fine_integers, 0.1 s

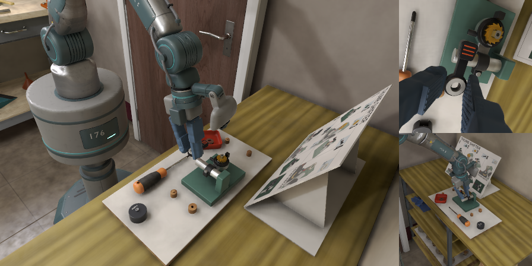R 614 70 125, 26 2 -97, 96 11 26, 24. Base. Camera 978 -271 585, -56 54 -62, 66 75 5
61447,6988,12547,19599,22060,2830,2418,0,0,0

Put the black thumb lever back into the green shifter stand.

63299,10700,12605,19700,21970,2988,1840,2,2,1
